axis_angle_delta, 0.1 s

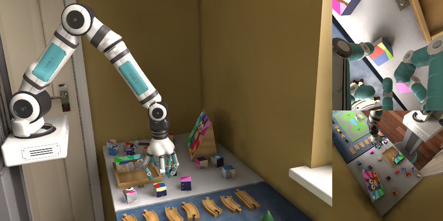R 500 -129 81, 0 0 -100, 99 10 0, 51, tips 0 -47 146, 26 -8 108, 16 21 147, -15 21 147, -25 -8 108. Base. Camera 258 -1185 631, 24 93 -27, 96 -26 -6

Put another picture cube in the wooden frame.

position: -0.2 -0.3 -1.0; rotation: 0.93 -0.35 -0.07 0.1; thumb: 0.0 -0.1 0.0; index: 0.0 0.0 0.0; middle: 0.0 0.1 0.0; ring: 0.0 0.0 0.0; little: 0.0 0.0 0.0
base: 0.0 0.0 0.0
